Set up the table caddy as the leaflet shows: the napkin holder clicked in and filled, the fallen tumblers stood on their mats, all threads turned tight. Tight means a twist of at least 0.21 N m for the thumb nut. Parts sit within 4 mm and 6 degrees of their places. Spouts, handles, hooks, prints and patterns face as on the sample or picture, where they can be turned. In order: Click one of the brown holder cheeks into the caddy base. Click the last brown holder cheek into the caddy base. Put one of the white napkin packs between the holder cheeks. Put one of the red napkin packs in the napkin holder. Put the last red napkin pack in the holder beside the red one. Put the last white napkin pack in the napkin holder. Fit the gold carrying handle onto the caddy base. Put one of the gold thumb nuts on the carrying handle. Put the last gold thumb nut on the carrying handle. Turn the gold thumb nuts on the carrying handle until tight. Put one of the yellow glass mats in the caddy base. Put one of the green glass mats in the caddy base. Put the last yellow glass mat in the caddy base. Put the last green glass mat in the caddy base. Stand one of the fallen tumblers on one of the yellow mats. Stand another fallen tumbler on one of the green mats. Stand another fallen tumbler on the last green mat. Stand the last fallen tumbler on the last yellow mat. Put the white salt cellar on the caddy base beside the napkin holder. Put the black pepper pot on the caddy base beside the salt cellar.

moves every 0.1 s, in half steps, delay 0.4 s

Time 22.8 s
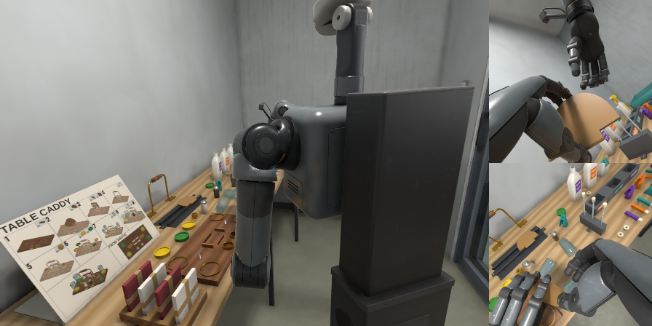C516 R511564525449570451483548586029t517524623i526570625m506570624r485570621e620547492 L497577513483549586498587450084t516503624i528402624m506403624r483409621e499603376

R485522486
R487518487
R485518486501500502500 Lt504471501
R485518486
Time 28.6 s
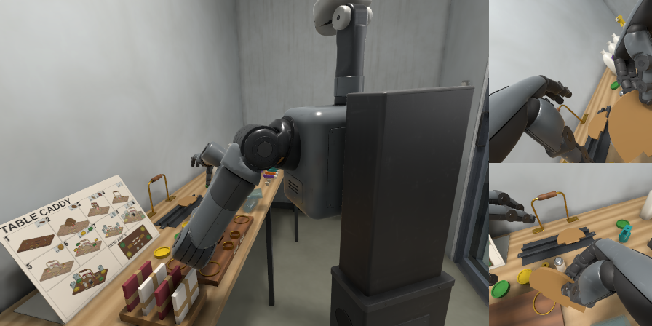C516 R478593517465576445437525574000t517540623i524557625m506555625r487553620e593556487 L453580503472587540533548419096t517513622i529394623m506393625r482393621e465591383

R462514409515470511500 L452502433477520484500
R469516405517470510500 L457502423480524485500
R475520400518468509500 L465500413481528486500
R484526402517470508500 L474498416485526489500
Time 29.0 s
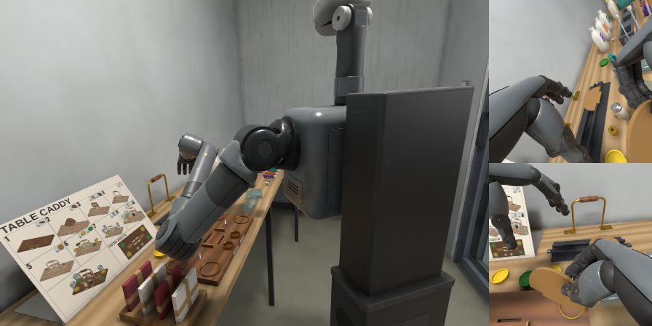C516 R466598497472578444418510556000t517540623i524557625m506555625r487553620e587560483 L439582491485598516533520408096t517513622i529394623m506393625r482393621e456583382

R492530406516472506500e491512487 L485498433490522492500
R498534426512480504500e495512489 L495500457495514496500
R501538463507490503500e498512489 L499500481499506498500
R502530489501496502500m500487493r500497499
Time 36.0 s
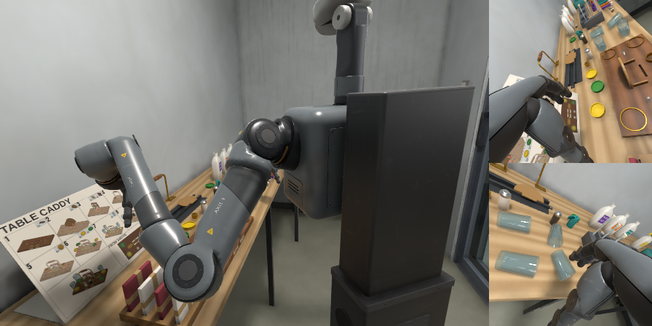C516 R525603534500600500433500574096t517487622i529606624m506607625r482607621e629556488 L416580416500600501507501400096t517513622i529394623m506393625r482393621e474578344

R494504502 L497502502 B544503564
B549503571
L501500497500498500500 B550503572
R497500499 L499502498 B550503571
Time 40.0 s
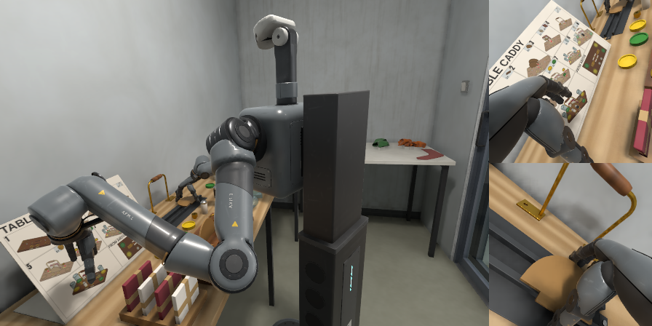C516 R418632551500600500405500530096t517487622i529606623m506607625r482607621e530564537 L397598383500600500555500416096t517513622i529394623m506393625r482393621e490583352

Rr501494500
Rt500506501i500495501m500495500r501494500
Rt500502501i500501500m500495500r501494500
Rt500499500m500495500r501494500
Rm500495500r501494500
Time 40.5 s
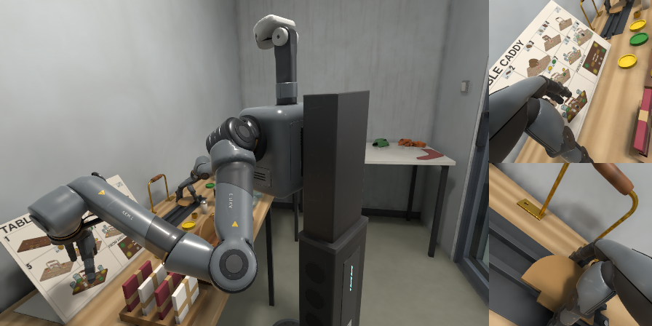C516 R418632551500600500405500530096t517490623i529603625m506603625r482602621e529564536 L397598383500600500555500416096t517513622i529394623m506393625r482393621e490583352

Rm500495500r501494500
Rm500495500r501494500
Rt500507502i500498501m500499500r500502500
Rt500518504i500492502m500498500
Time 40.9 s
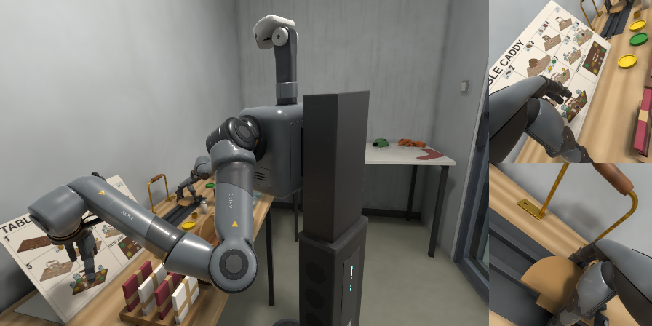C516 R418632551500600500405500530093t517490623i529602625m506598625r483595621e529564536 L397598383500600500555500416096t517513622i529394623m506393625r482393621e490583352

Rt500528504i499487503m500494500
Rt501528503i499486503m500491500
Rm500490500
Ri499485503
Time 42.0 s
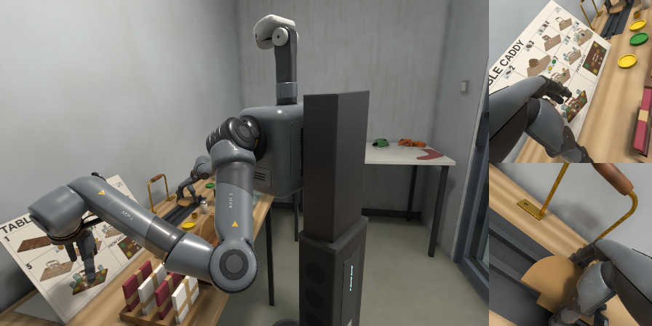C516 R418632551500600500405500530087t516495624i528600625m506596625r483593621e529564536 L397598383500600500555500416096t517513622i529394623m506393625r482393621e490583352

R519472506495496525500 L511458594501502480500t500490500i499512500m500512500r501511500
R528472502497496534500t503525503 L511456597503504479500t500490500i499511500m500512500r501512500
R542466493499500537500 L513456597503504479500t500489500i499512500m500512500r501512500
R550458485500506536500 L512456596501502477500t500490500i500505500m500512500r501512500e423464497
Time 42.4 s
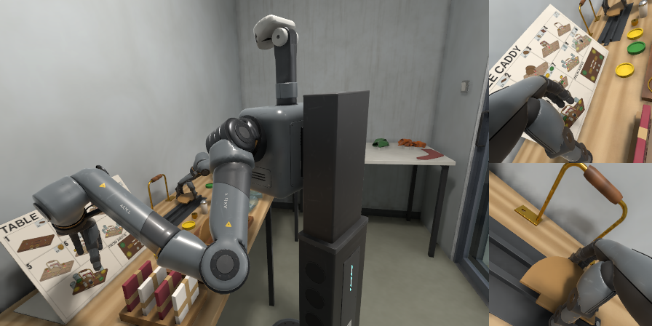C516 R418626551498600500405498530087t516495624i528600625m506596625r483594621e531562539 L398594391507600501553497416077t517502624i527411625m506405625r483405621e485582352

R551454479503512532500 L511458594501502477500t500491500i500505500m500507500r501507500e423456497
R549452476505516528500 L510458593503502479500t500491500m500505500r500505500e423466514
R545454477509522523500 L511458594504502478500t500499499i500504499m500501499r500504500
R543456478514526520500 L511458597504504478500t500491498i499507498m500505499
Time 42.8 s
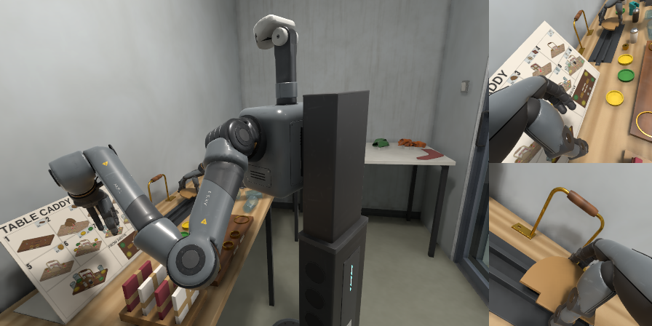C516 R423620552476597499407478528087t516495624i528600625m506596625r483594621e547567543 L402585412522597501550489414050t517489624i526425625m506420625r484420621e470579353

R537456477516528516500 L511460597503504479500t499497500i500499500m500502500
R534454475517530515500 L511460597503502479500t500491499i500503500m500502500
R527452472521532513500 L513458597503502479500t500501501i500496501m500499501
R521452471523532509500e488530457 L513458597504502478500
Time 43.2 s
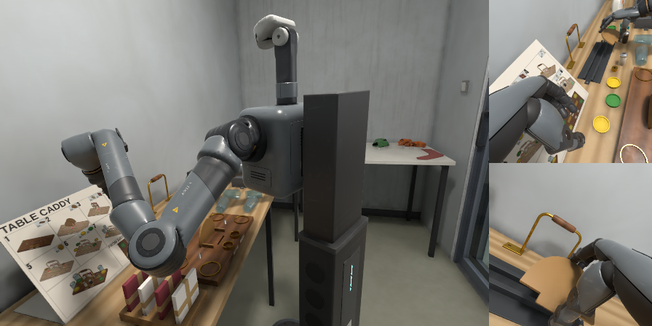C516 R433609547457590507417458537087t516495624i528600625m506596625r483594621e564580537 L405576432538592500546481413033t517479624i526430625m506428624r485428621e453571356

R513450467526530506500e475522466 L511460597504502478500
R509446460527530504500e461518468 L511460597503504479500i500499500
R504444453527530504500e448514470 L513460597503504479500
R499438450528528502500 L515460599504502478500
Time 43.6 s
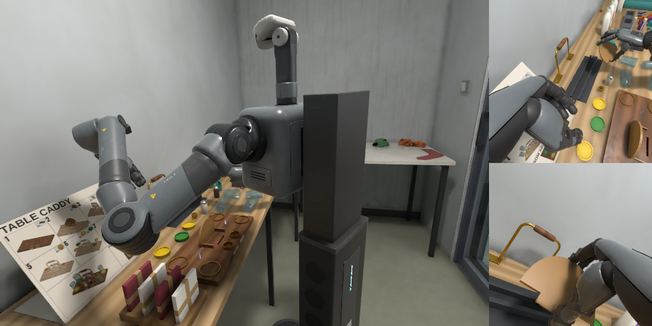C516 R440601544451584525430445546087t516495624i528600625m506596625r483594621e569590526 L408568450551586500541475412025t517473623i525433624m506430624r485430621e437565367

R497434442532524500500 L515460599504502478500
R493430437532522497500 L513460597503502479500
R489426430532520497500 L513460597503502479500
R485422425533518499500 L513464593504502481500
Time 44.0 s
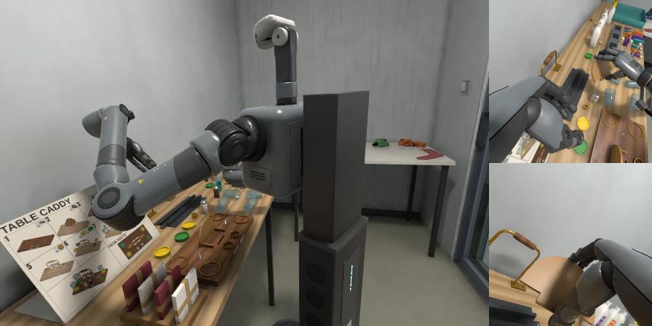C516 R443588536457573553445432548087t516495624i528600625m506596625r483594621e561594519 L411558473566575499534469411030t517476624i526430625m506430625r485430621e425560383

R481422423533516499500 L513472576503502483500
R478426425530512499500e418468476 L510480554504502488500
R481438438525508497500 L505488528503500493500
R486456454518504498500 L500496507
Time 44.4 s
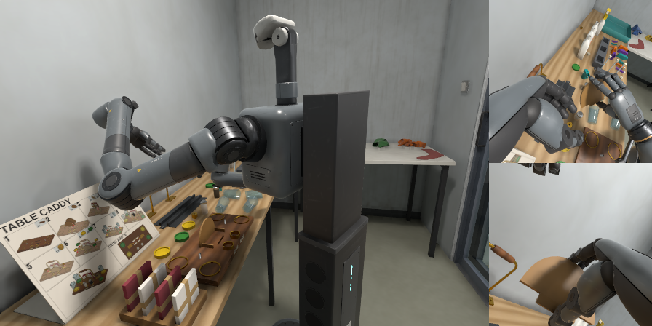C516 R442572523468558575452422540087t516495624i528600625m506596625r483594621e546594513 L415548493577563498527464410030t517476624i526430625m506430625r485430621e419556402

R491478477509502499500
R497492492t502524503 L502500499
R501498502
hold
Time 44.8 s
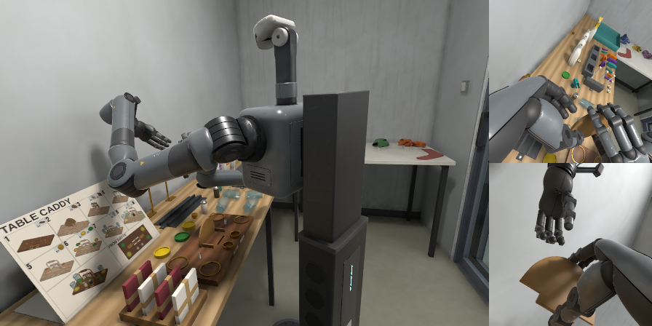C516 R438556508477540589454415526087t516495624i528600625m506596625r483594621e529588508 L417543505583556497522463410030t517476624i526430625m506430625r485430621e418554414

L501500502
hold
hold
L500500500
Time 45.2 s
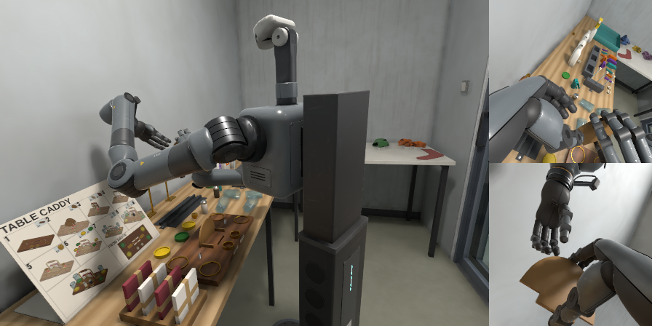C516 R437553505478536591454414523087t516494624i528600626m506596625r483594621e526586506 L417543505583556498522464410030t517476624i526430625m506430625r485430621e418554414

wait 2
L511504498503504501500
L519510496506508501500
L525514497506506501500
L523514499
L521512498
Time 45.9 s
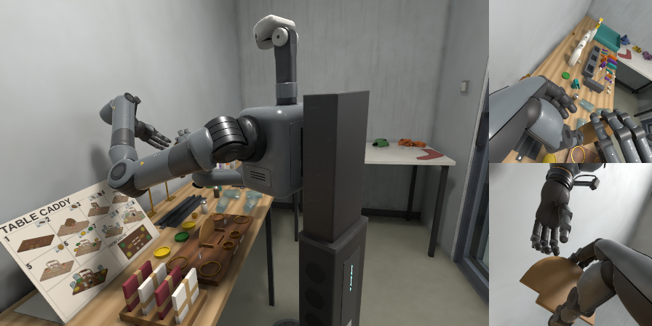C516 R437553505478536590454414523087t516494624i528600626m506596625r483594621e527586506 L417544505583556498522464409030t517476624i526430625m506430625r485430621e418554414

L521512498
L521512498
L519512499
L512508499
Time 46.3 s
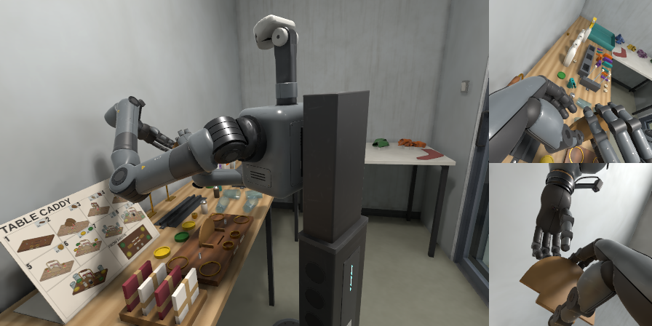C516 R437553505478536590454414523087t516494624i528600626m506596625r483594621e527586506 L421546505582557497519467408030t517476624i526430625m506430625r485430621e419557412

hold
hold
Lt500496500i500502500m500504500r500503500
Lt500494500i500505500m500506500r500506500
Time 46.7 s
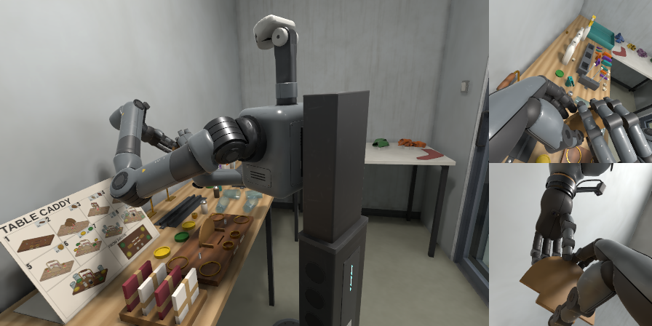C516 R437553505478536590454414523087t516494624i528600626m506596625r483594621e527586506 L426549505582557497519467408030t517476624i526430625m506430625r485430621e420560410

Lt500494500m500506500
Lt500495500i500505500m500506500r501506500
Lt500495500i500505500m500506500r501506500
Lt500495500i500505500m500506500r501506500
Lt500495500i500505500m500506500r501506500
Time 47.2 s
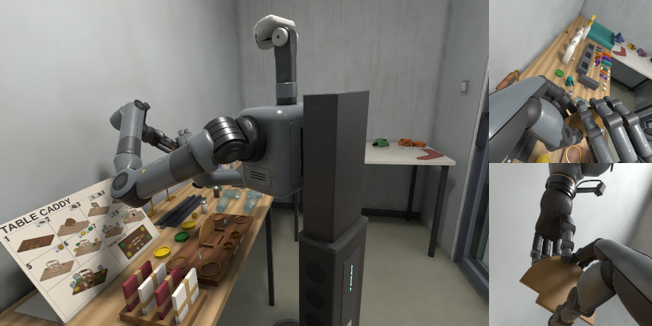C516 R437553505478536590454414523087t516494624i528600626m506596625r483594621e527586506 L426549505582556497519467408022t517472624i525433625m506434625r486434621e420560410

Lt500495500i500505500m500506500r501506500
Lt500495500i500505500m500506499r501506500
Lt500494500i500505500m500501499
Lt500499499i499506500r500501499
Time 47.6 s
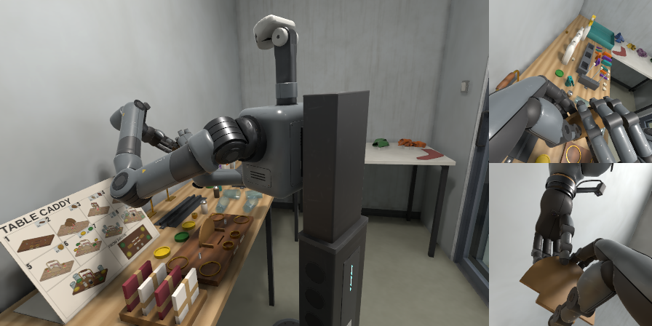C516 R437553505478536590454414523087t516494624i528600626m506596625r483594621e527586506 L426549505582556497519467408009t517466624i525439625m506441625r486441621e420560410

Lt501490496i500504498m500504498r500503499
Lt502476490i499512494m500509496r500505498
Lt505464482i499518490m500512495r500506498
Lt506462480i498520490m500512495r500506497
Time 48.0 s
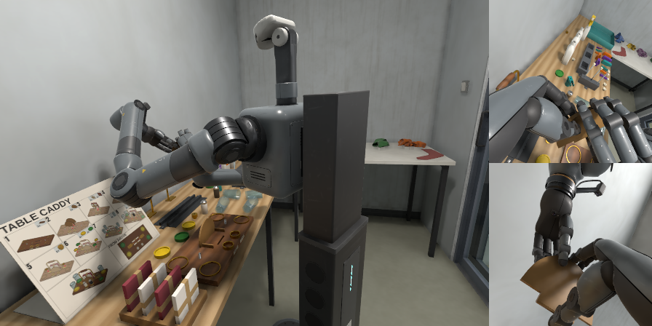C516 R437553505478536590454414523087t516494624i528600626m506596625r483594621e527586506 L426549505582557497519467408003t517463625i524444625m506444625r487446622e420560410

Rt502523503i499485503 Lm500512494
hold
hold
Rt501512502i500493502m500495500
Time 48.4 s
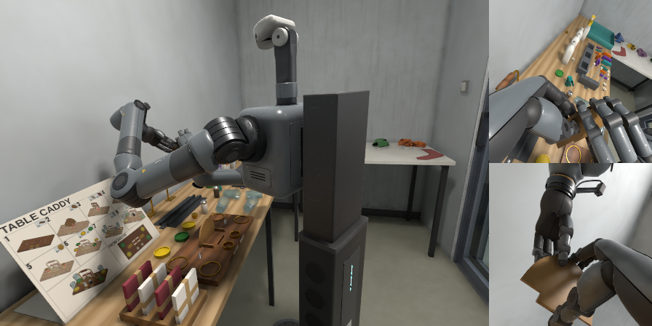C516 R437553505478537590454414523087t517494624i528600626m506596625r483594621e527586506 L426549505582557497519467408000t517462624i524445624m506446625r487447621e420560410

Rt500501500i500501500m500501500
Rt500499500r500501500
Rt500499500i500502500m500502500r500502500
Rt500499500i500502500m500502500r500503500
Rt500499500m500503500r500504500
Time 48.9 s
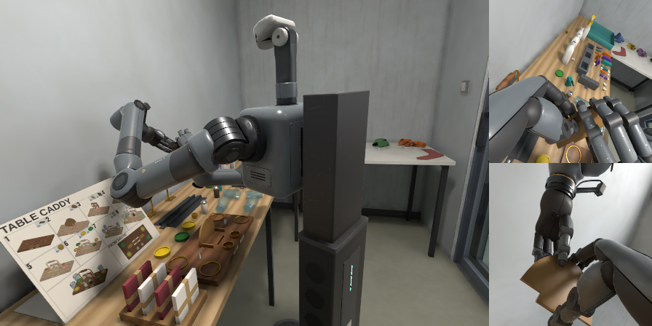C516 R437553505478537590454414523088t517494624i528600626m506596625r483594621e527586506 L426549505582557497519467408000t517462624i524445624m506446625r487448621e421560410

Rt500497499i500502499m500509500r499508500
Rt500497499i500503499r499511500
Ri500505498r499508500
hold
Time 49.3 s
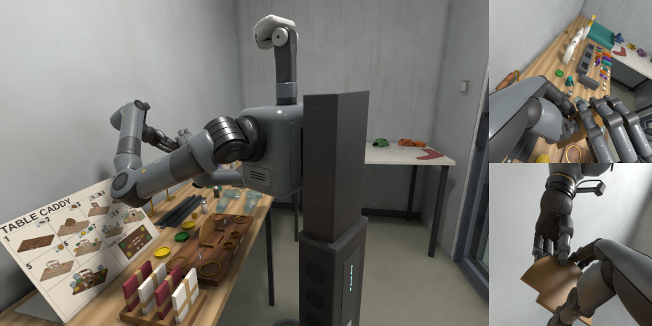C516 R437553505478537590454414523092t517491623i529602625m506598625r483595621e527586506 L426549505582557497519467408000t517462623i524445624m506446625r487448621e420560410

hold
Ri500503499
hold
hold
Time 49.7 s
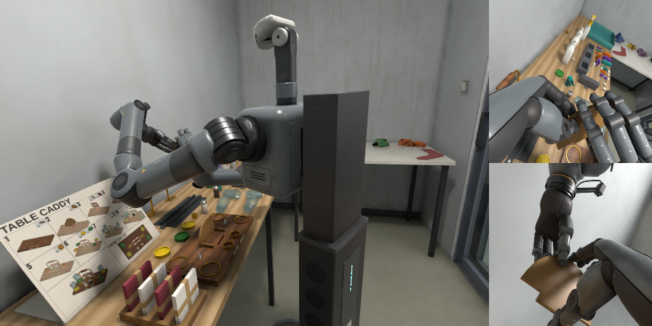C516 R437553505478536590454414523096t517488622i529603624m506606625r482606621e527586506 L426549505582557497519467408000t517461623i524445624m506446624r487448621e420560410

hold
hold
hold
hold
R503496491e494494502
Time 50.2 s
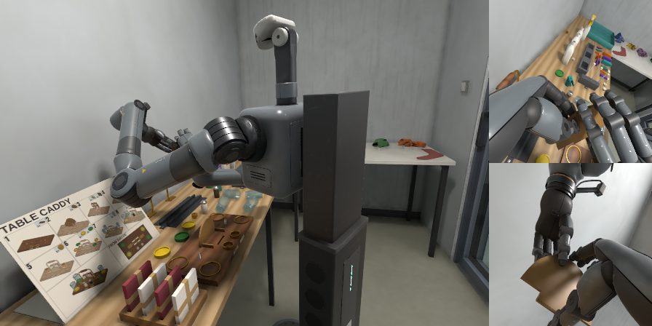C516 R437553505478536590454414523096t517488622i529605624m506607625r482607621e527586506 L426549505582557497519467408000t517461623i524445624m506446624r487448621e420560410

R507488471e482484502
R521480466 L500500500502500499500
R539470478499498498500
R554470509497498495500 L498502504501504504500
R562476547495496493500 L490508514497512514500
R561482575496496491500 L486516522497518521500
R557488587496496491500 L486520526496522527500
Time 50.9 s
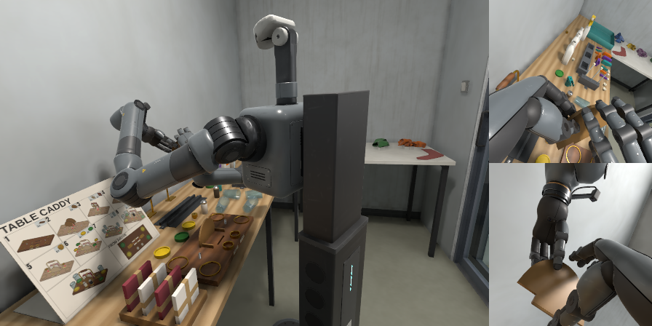C516 R438551501478536590454414523096t517488622i529606624m506607625r482607621e524584507 L426549505583556497519467408000t517461623i524445624m506446624r487448621e421560410

R551494589493494490500 L490520524495526528500
R547498587493492490500 L496518519495528528500
R543504587493492490500e579502545 L505516518494528526500
R539510589492492488500e582496541 L512514518491528523500e498468536
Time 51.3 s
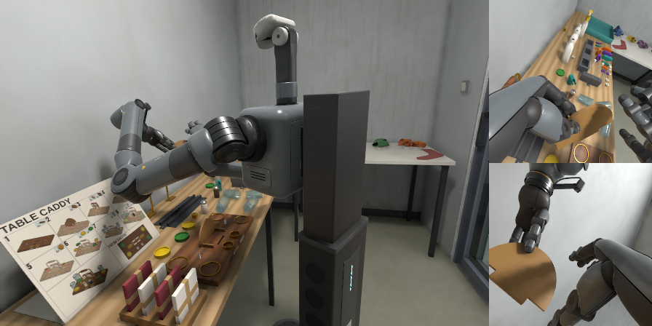C516 R450546508477540589449417524096t517488622i529606624m506607625r482607621e533587513 L423551506577563490515468407000t517461623i524445624m506446624r487448621e420557414

R539516592489492488500e586496533 L517514518490530521500e495460532
R536522592489490488500e590494526 L523514516491532518500e497456531
R537526589488488486500e592490522 L530512516490534517500e497452531
R540530587487488485500e593484516 L535512515489534515500e502452535
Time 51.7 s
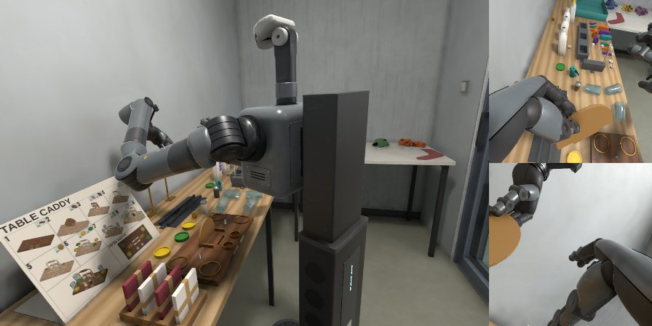C516 R461546527475547585441423525096t517488622i529606624m506607625r482607621e550589523 L422556511559576474503466406000t517461623i524445624m506446624r487448621e419552424

R544532586484488484500e593478512 L539512514486534512500e507460539
R549534583484488484500e592474507 L545514513486534507500e511460544
R554534575481486484500 L548514513486534505500i498521490m500511495r500504498e513458540
R556530564481486484500 L548514510485534503500e517460546
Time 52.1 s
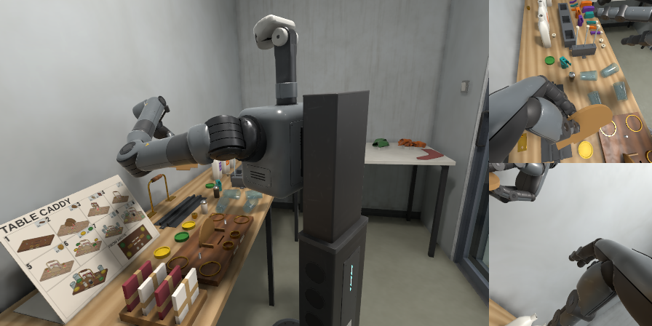C516 R468551547474556579432432526096t517488622i529606624m506607625r482607621e569588529 L426559513540580456486458410000t517461623i524445624m506446624r487448621e418542431

R556524554481486484500 L549514508486536500500
R557522548483486485500 L549514505486536497500
R557518541483486485500 L550514502485534493500
R558514535483488485500 L549516501486534490500
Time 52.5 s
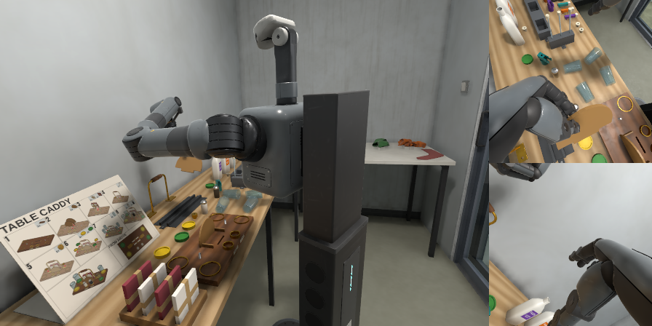C516 R479558564474569568422444527096t517488622i529606624m506607625r482607621e589582531 L434562516521577440468447421000t517461623i524445624m506446625r487448621e421533440

R558510531483488485500e531474496 L549516498487534487500e525438536
R557508526481488484500e543458495 L547516494487534487500e526424531
R556506522480488485500e548444496 L541512489490530485500e525462526
R557504519481488486500e538450496 L543516485489532481500e521492524
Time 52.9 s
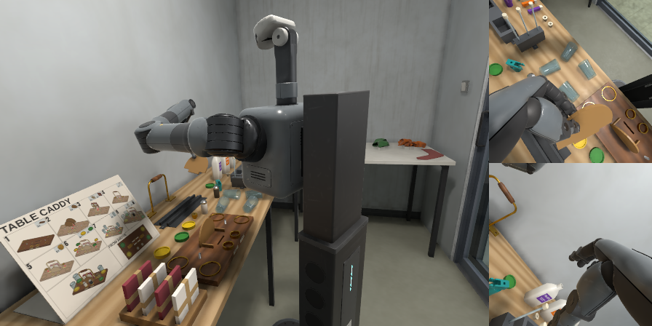C516 R492563575476579556413457524096t517488622i529606624m506607625r482607621e605573530 L444565517505569428448440439000t517461623i524444625m506446625r487448621e426531450

R556506515480488485500e525468495 L537514480491530480500e517498518
R554504512477486484500 L536514475493528478500e507508507
R556510503474484484500 L535514469496528476500
R556518493473484482500 L531516464496530473500
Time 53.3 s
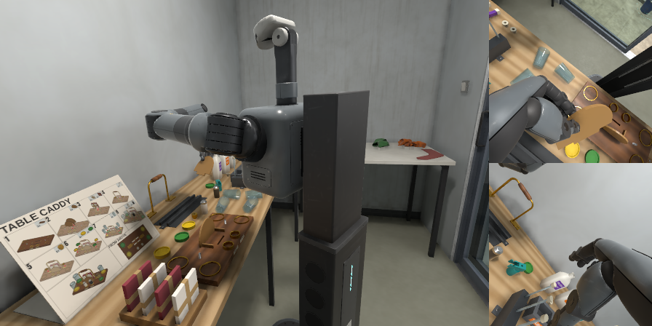C516 R504565580481588543407470521096t517488622i529606624m506607625r482607621e615563529 L454569515492562422429441460000t517461623i524444625m506446625r487448621e432522457

R556528479472484480500 L529516458496528473500
R549542462470484482500 L527518450499526474500
R539550454474486486500 L524518443502526472500
R527544458480490489500 L520522438505526472500e473522465
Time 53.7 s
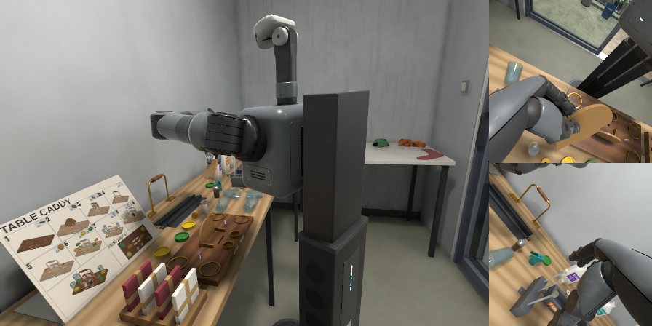C516 R516567582487596526403483515096t517488622i529606624m506607625r482607621e619558528 L461572510484560421414452481000t517461623i524444625m506446625r487448621e433524459

R514530471488496493500 L519526432507526471500e472522459
R505514487 L517530425508524473500
R501504497499500498500 L515536422511522473500
L511544420514522474500
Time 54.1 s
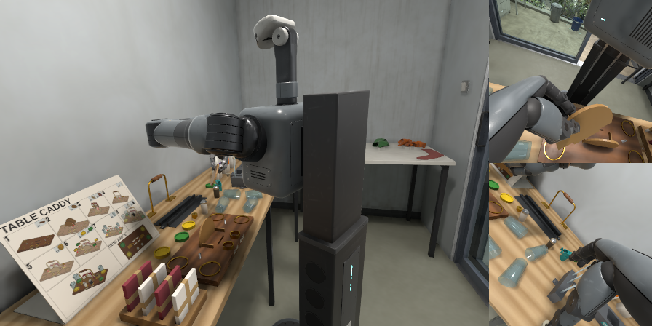C516 R527575575497600505400497505096t517488622i529606624m506607625r482607621e622557525 L467576500480563425404470500000t517461623i524444625m506446625r487448621e430530455

L508552417515522475500
L509560414516520477500
L508566417517518479500i498522489m500511494r500503499e481528426
L506572423518518480500e486524430
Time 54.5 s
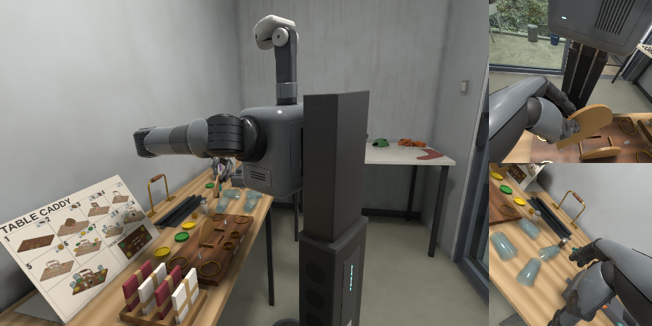C516 R529579571500600500400500503096t517488622i529606624m506607625r482607621e623558524 L471583485480572433402489517000t517461623i524444625m506446625r487448621e423536444

L504566442514514485500
L503556469507506493500
R500500500 L502536492
L500516500
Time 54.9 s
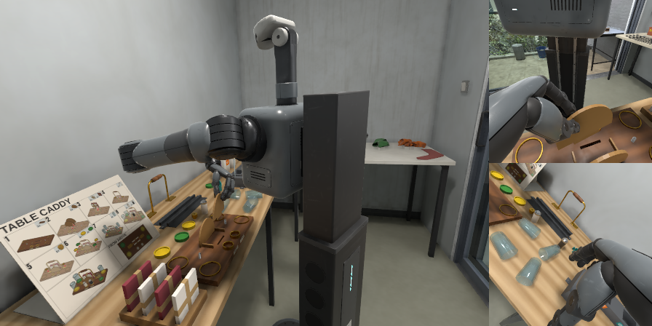C516 R529579571500600500400500503096t517488622i529606624m506607625r482607621e623558524 L472596467484582445405503532000t517461623i524444625m506446625r487448621e418543428

hold
L500500500
hold
hold
